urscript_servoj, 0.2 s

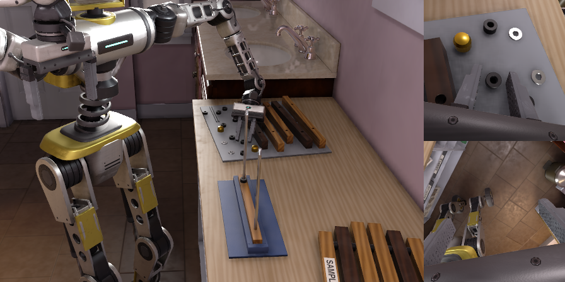R joints -7 124 29 110 -52 95 -147, 336 -322 437, 0 0 -100, 0 -100 0, 110. L joints 68 94 -132 85 -9 49 -142, 220 443 27, 26 -66 -71, -93 -37 0, 33. Torso joints 465. Base. Camera 1054 -799 778, -55 70 -46, 78 62 1
servoj([-0.1186, 2.1559, 0.5097, 1.9283, -0.8997, 1.6598, -2.5638]) # right
rq_move(0) # right
servoj([1.1929, 1.6370, -2.2977, 1.4835, -0.1516, 0.8573, -2.4835]) # left
rq_move(178) # left
set_torso([0.465])
set_base([0.000, 0.000, 0.0000])

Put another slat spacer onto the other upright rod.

rq_move(222) # left
set_base([0.000, 0.000, -0.0001])
